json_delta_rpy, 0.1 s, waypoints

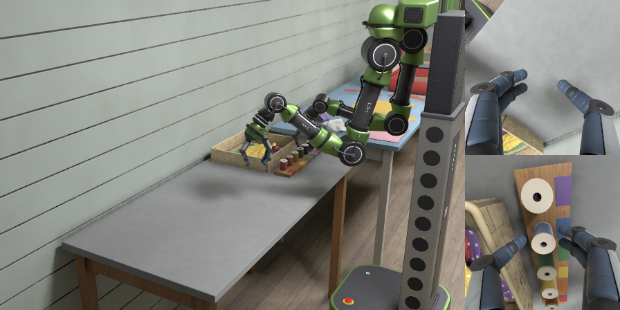R 504 -118 54, 0 0 -100, -100 0 0, 49, tips 0 -34 145, 12 32 146, -12 33 147. L 447 465 183, 0 1 -100, 67 74 1, 45, tips 0 32 145, 12 -31 147, -12 -30 147. Base. Camera -466 2096 897, 50 -80 -35, -85 -53 -1

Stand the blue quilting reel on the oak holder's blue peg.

{"right": {"position": {"x": -0.4, "y": 0.0, "z": 2.4}, "rotation": {"roll": 0.1, "pitch": 0.1, "yaw": -0.1}, "thumb": {"thumb_x": 0.0, "thumb_y": -0.1, "thumb_z": 0.0}, "index": {"index_x": 0.0, "index_y": 0.1, "index_z": -0.1}, "middle": {"middle_x": 0.0, "middle_y": 0.1, "middle_z": -0.1}}, "left": {"position": {"x": 0.6, "y": -0.2, "z": 0.2}, "rotation": {"roll": -0.5, "pitch": -0.1, "yaw": -0.2}, "thumb": {"thumb_x": 0.0, "thumb_y": 0.7, "thumb_z": -0.5}, "index": {"index_x": 0.0, "index_y": -0.4, "index_z": -0.5}, "middle": {"middle_x": 0.0, "middle_y": 0.1, "middle_z": 0.1}}, "base": {"forward": 0.0, "left": -0.6, "turn_left": 0.0}}
